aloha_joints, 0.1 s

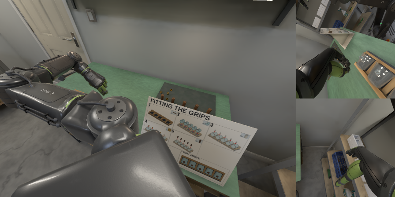R joints 123 40 -81 88 -93 96 -132, 504 -189 507, 0 0 -100, 100 0 0, 96, tips 15 -12 123, 21 106 124, 4 106 125, -13 107 122, -28 104 102. L joints 88 139 -100 74 134 -95 -135, 1 626 170, 26 7 -96, -45 89 -6, 3, tips 15 -37 124, 24 -53 126, 6 -57 125, -10 -42 56, -22 -42 51. Torso joints 448. Base. Head 66 46. Camera 52 75 618, 28 63 -72, 91 -41 0
[1.542, 2.426, -1.752, 1.299, 2.344, -1.665, -2.353, 0.03, 0.015, -0.037, 0.124, 0.024, -0.053, 0.126, 0.006, -0.057, 0.125, -0.010, -0.042, 0.056, -0.022, -0.042, 0.051, 2.153, 0.699, -1.417, 1.540, -1.622, 1.683, -2.307, 1.00, 0.015, -0.012, 0.123, 0.021, 0.106, 0.124, 0.004, 0.106, 0.125, -0.013, 0.107, 0.122, -0.028, 0.104, 0.102, 0.448, 0.000, 0.000, 0.000, 1.152, 0.804]

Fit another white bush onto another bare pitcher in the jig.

[1.428, 2.366, -1.771, 1.168, 2.315, -1.768, -2.404, 0.00, 0.016, -0.048, 0.121, 0.022, -0.048, 0.124, 0.006, -0.051, 0.123, -0.011, -0.042, 0.056, -0.021, -0.041, 0.051, 2.161, 0.691, -1.414, 1.522, -1.618, 1.690, -2.316, 1.00, 0.015, -0.012, 0.123, 0.021, 0.106, 0.124, 0.004, 0.106, 0.125, -0.013, 0.107, 0.122, -0.028, 0.104, 0.102, 0.442, 0.000, 0.000, 0.000, 1.150, 0.803]
